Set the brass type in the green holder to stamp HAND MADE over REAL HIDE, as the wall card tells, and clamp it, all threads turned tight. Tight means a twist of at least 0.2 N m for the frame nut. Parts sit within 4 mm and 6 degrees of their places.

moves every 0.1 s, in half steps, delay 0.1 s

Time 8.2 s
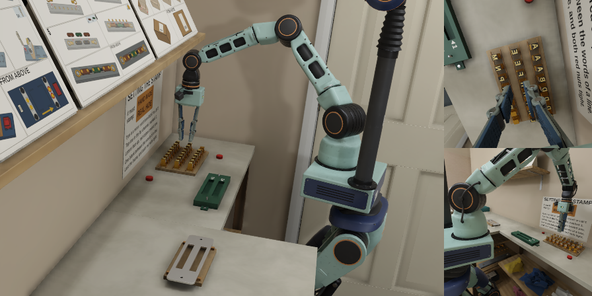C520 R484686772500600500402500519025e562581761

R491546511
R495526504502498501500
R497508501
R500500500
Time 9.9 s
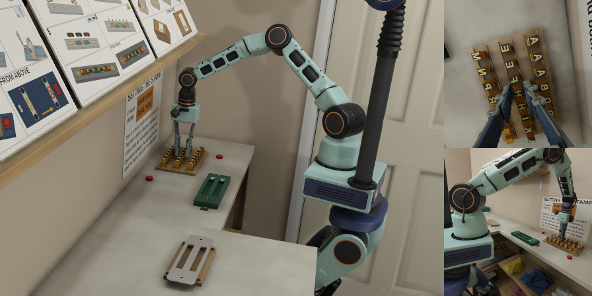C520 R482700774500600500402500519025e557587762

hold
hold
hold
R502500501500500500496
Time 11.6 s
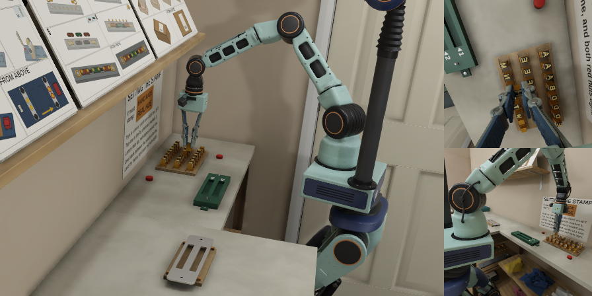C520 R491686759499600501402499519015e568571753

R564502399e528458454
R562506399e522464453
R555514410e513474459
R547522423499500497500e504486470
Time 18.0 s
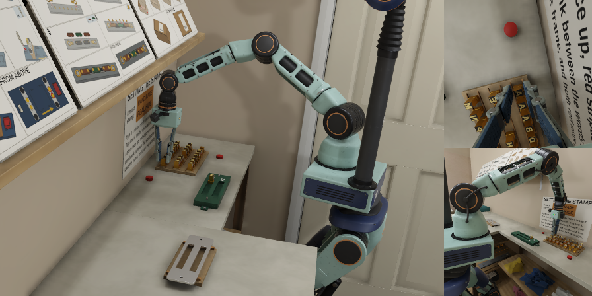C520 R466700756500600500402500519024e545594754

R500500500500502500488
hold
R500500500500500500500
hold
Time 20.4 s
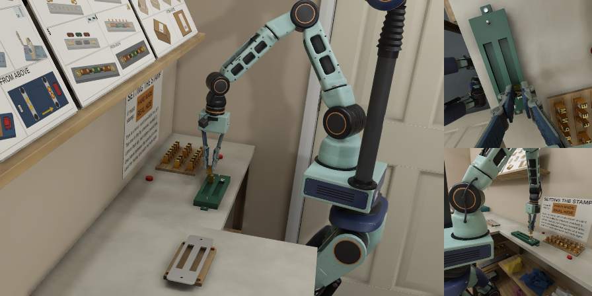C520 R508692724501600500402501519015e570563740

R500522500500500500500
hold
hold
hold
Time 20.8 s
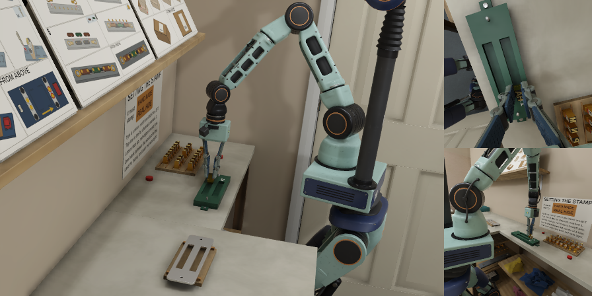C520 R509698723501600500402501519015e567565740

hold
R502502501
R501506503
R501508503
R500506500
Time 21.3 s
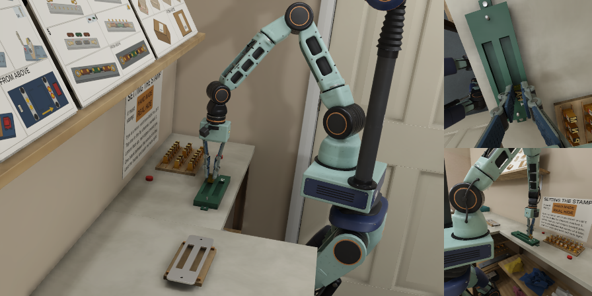C520 R509698724501600500402501519015e567565740

R500504500
R500506500
R499508502
R501508503
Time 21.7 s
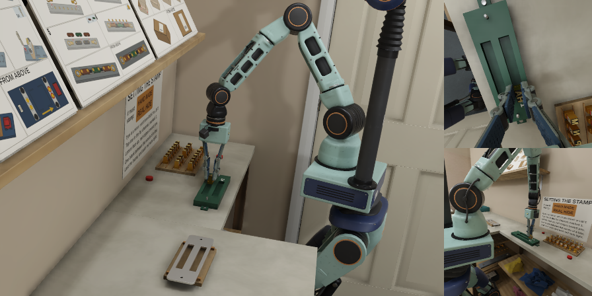C520 R509700724501600500402501519015e566566740

R501506503
R502506504
hold
R500500500500500500500
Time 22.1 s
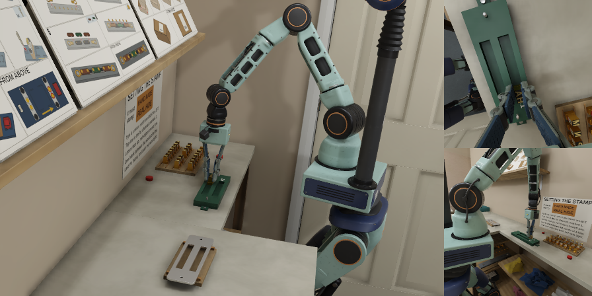C520 R509701724500600499402501519015e566566741

hold
hold
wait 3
R500500500500500500510
R500500500500500500506
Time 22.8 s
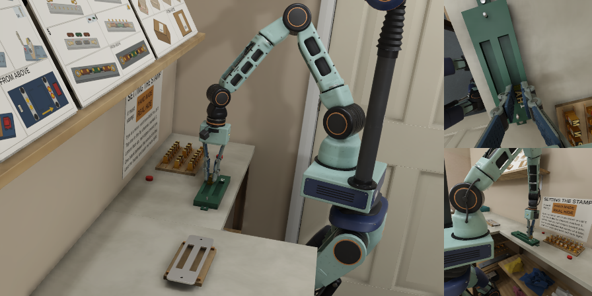C520 R509701724501600499402501519015e566566741

hold
hold
hold
R500490500
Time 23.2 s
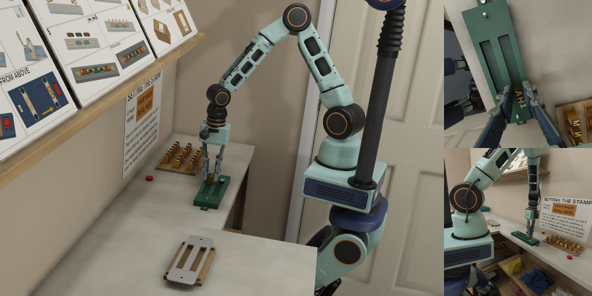C520 R509701724501600499402501519021e566566741

R500472500500500500503
R493458512
R485454528
R469464558
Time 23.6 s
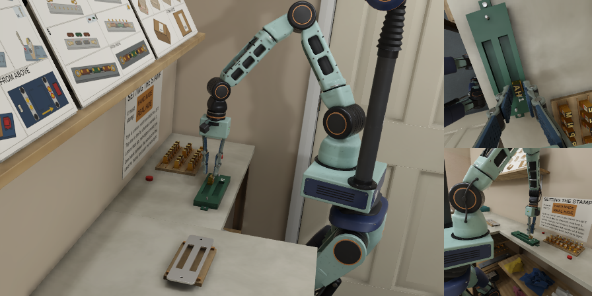C520 R508694726500600500402500519024e569564740

R451476592500502500500
R441492612e483534555
R439506615e476544558
R452516593502500501500e474542545
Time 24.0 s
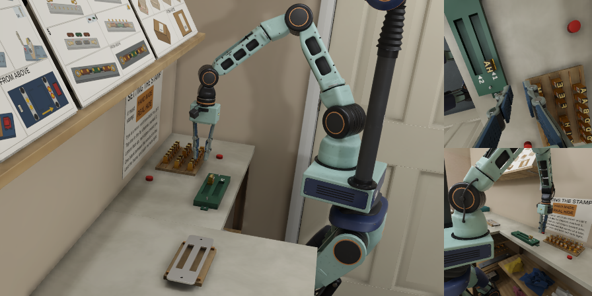C520 R498690746501600499402501520024e569567747

R467524562
R485522528
R495512509
hold
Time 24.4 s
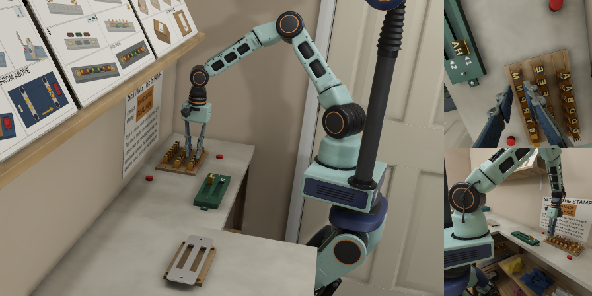C520 R492694758501600499402501520024e564575755

hold
R500500500
R499508502
R498518499
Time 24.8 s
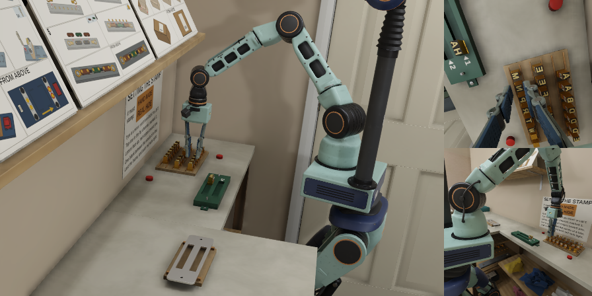C520 R492695758500600500402500520024e564575755

R498520499
R500518500
R502518501
R500516500
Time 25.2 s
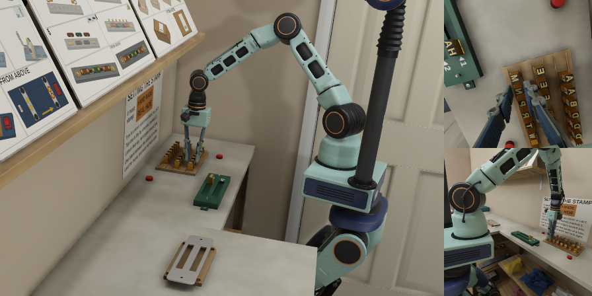C520 R492699758500600500402500520024e562576755

R500508500
R500502500
hold
R500500500500500500488
hold
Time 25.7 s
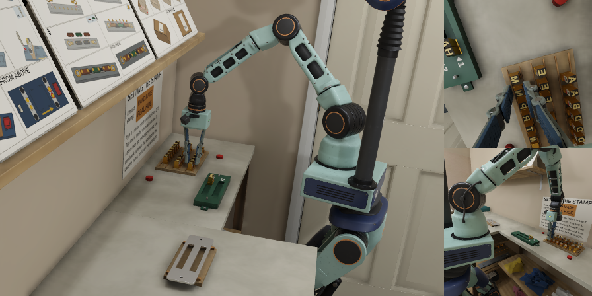C520 R492700758500600500402500520024e561577756

hold
hold
hold
hold
R500486500500500500496
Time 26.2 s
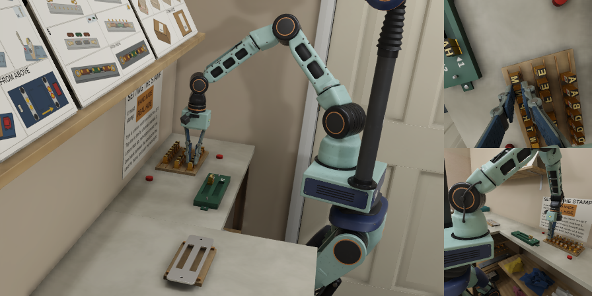C520 R492700758500600500402500520015e561577756

R500470500
R500460500
R500460496
R510462480e521478489
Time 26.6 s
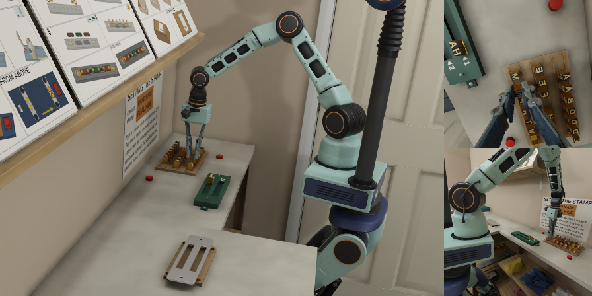C520 R492694757500600500402500520015e564575755

R520466456e524472480
R536474419e524462461
R548486387e524458446
R556500375e517464442
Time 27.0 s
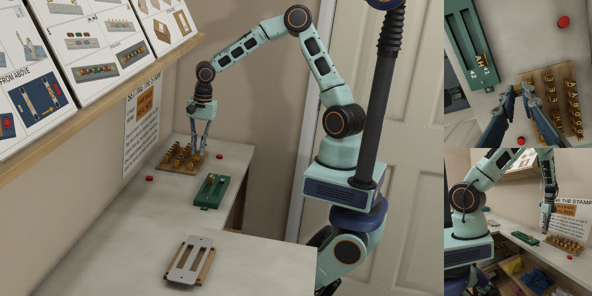C520 R497687744500600500402500520015e569568749

R554512381499500497500e508474449
R541524410
R526536443
R512542472
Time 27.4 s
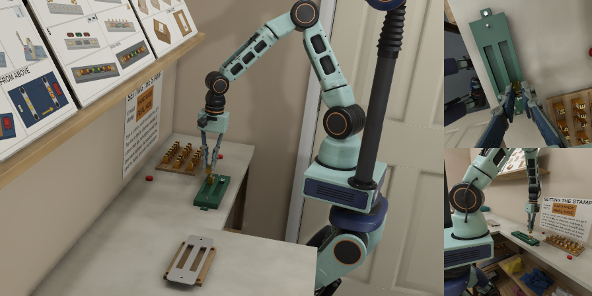C520 R507691722501600501402500520015e570562738

R502538492
R500522500
R500506500
hold
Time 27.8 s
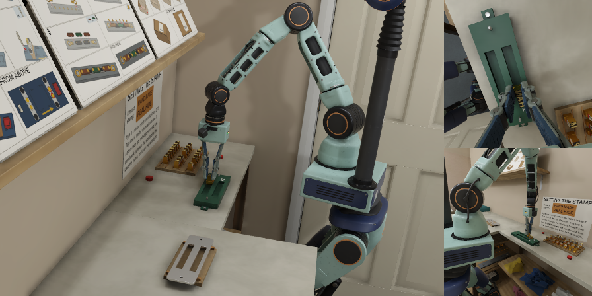C520 R508697720501600500402501520015e566564738

hold
hold
R501502503
R501506506500498500500
R501508506
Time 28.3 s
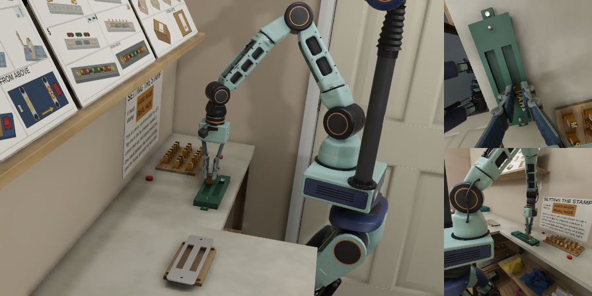C520 R508698720501600500402501519015e566565738

R501506503
R500506500
R500506500
R500506500
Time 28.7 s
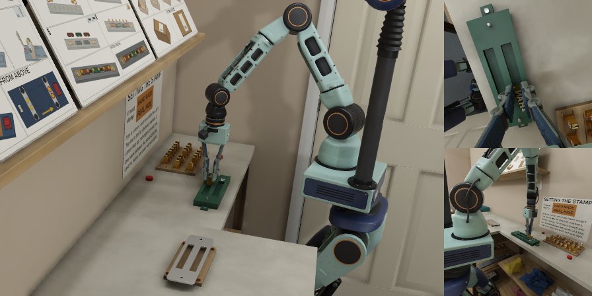C520 R508700720501600500402501519015e565565738

R502508501
R501508503
R500504504
R500504504
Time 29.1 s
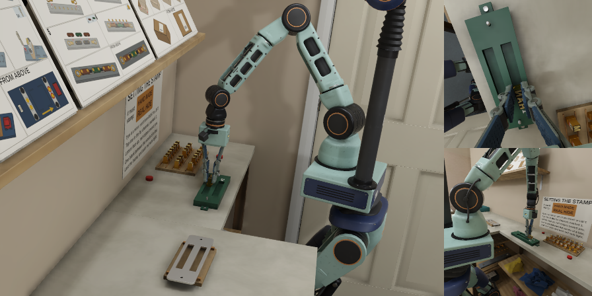C520 R509701721501600500402501519015e564566738

hold
R500500500500500500500
hold
hold
hold
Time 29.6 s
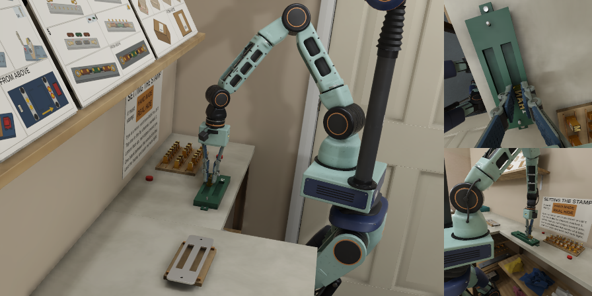C520 R509701721501600500402501519015e564566738

hold
hold
R499500502500500500510
R499500502500500500506
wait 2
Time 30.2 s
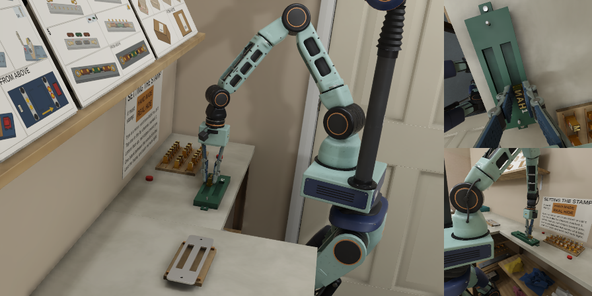C520 R508701721501600500402501519021e564566739

hold
R500488500
R500470500500500500503
R495454509
R486450522
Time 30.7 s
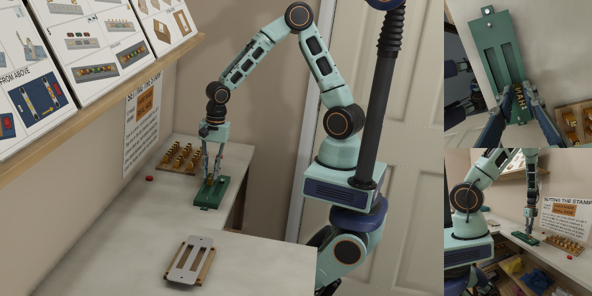C520 R508696721500600500402501519024e566564738

R469458551
R449472579
R439484599e481530550
R435494606e476540554
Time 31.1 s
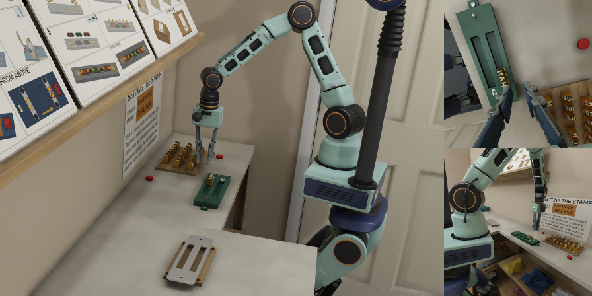C520 R499688737501600499402501519024e568566744

R433498609e471546550
R434502607e469550547
R433502609e466554545
R435502606e463560541
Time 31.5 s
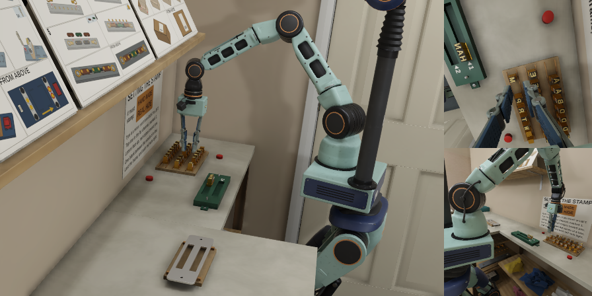C520 R485688761501600499402502519024e561577755

R436508601e462564535
R439518599e461572530
R455526573e468562522
R473530540502500504500
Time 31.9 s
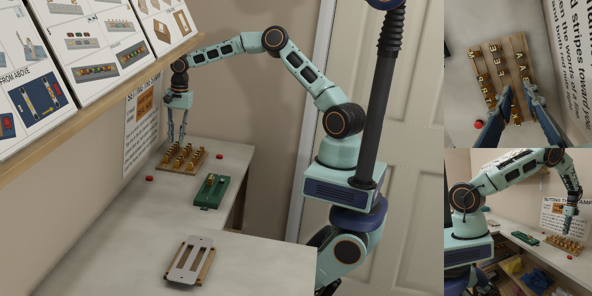C520 R474690780501600499402502519024e554589761

R487522518
R494510506
hold
hold
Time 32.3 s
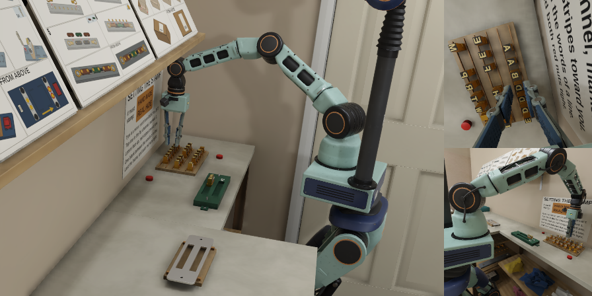C520 R471694783500600499402500519024e551595763

hold
R500504500
R500508500
R499512497
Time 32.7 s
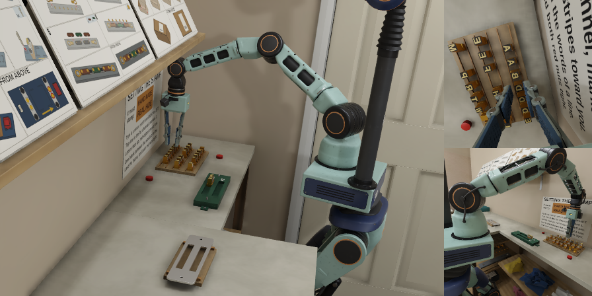C520 R471695783500600500402500519024e551595763

R499512497
R500510500
R500510500
R500510500
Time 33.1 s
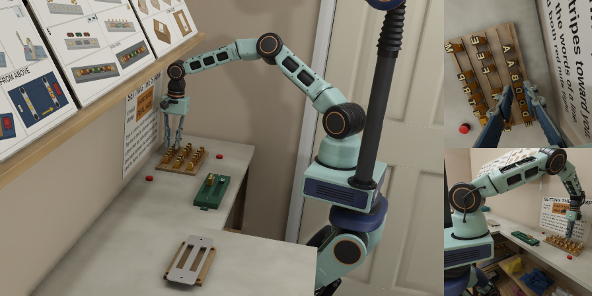C520 R471697783500600500402500519024e551596763

R500510500
R500510500
R500512500
R500512500
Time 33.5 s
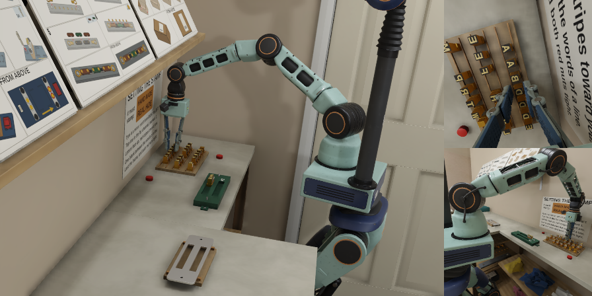C520 R471700783500600500402500519024e550597764

hold
hold
R500500500500502500488
hold
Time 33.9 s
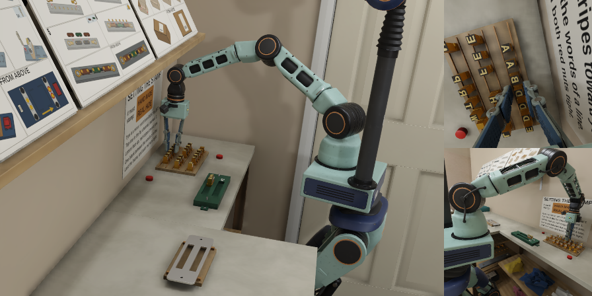C520 R471700783500600500402500519024e550597764

R500500500500500500500
hold
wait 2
R500486500500500500496
R500470500
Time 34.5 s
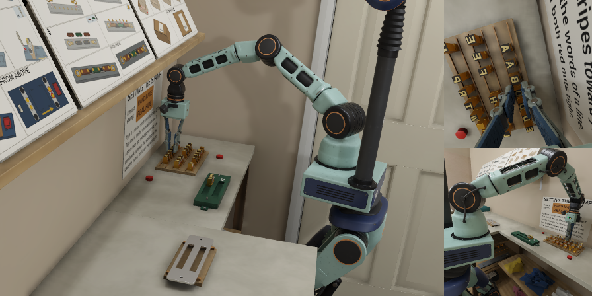C520 R471701783500600500402500519015e550597764

R498460499
R500460496
R508458484
R520460468
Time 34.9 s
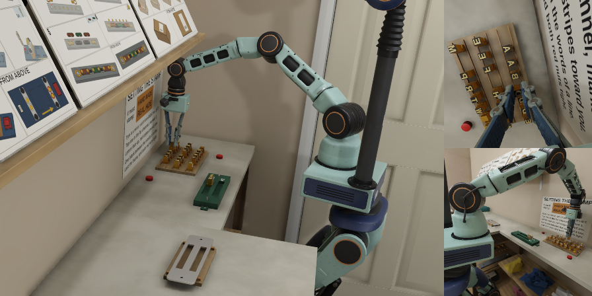C520 R471693783500600500402500519015e551594762

R536470438e532446482
R551480409e539436475
R560490394499500497500e538434465
R561494389e532440459
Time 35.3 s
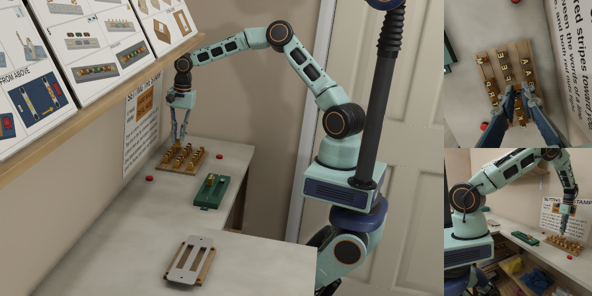C520 R478687770499600500402499519015e558582758

R563500386e532446456
R563500386e529452452
R564500389e528458451
R561502389e524464454
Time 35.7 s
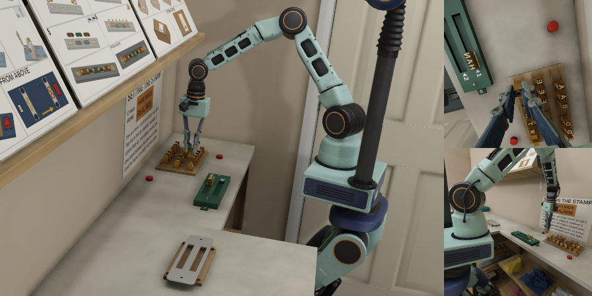C520 R492686745500600500402500519015e566569748

R559508393
R555516402
R542530425
R526540455
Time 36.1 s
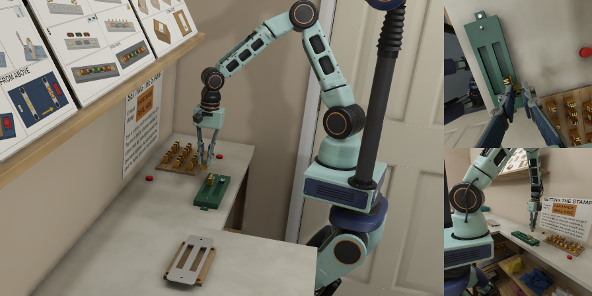C520 R504688722500600500402500519015e570562737

R510542480
R503538495498500499500
R500522500
hold
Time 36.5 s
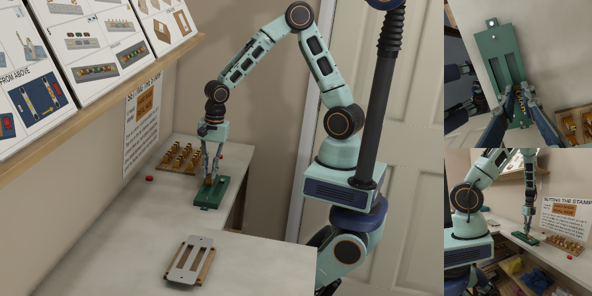C520 R508697716501600500402501519015e565564736

hold
R500500500
R501504503
R501506506
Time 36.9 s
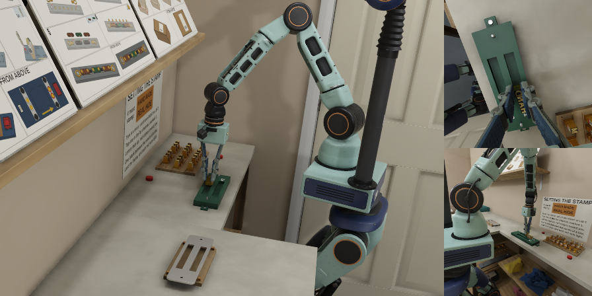C520 R507698716501600499402501519015e565564736

R501506506
R501506503
R500506500
R500506500
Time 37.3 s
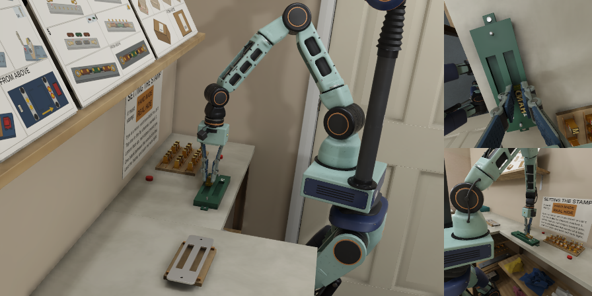C520 R508699717501600499402501519015e564565736

R500506500
R501506503
R501508503
R500506504
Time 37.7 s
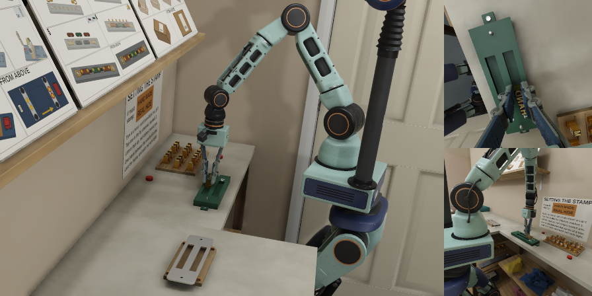C520 R508700717501600499402501519015e563566736

hold
R500500500
hold
hold
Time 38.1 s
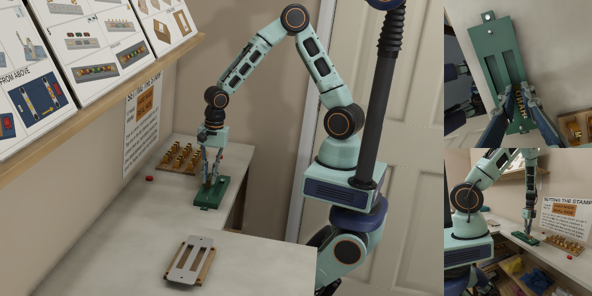C520 R508701717501600499402501519015e563566737

hold
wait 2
R500500500500500500510
R500500500500500500506
hold
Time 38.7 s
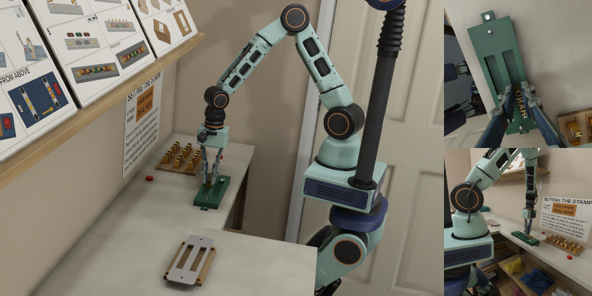C520 R508701717501600499402501519019e563566736

hold
R500494500
R500478500
R500462504500500500503
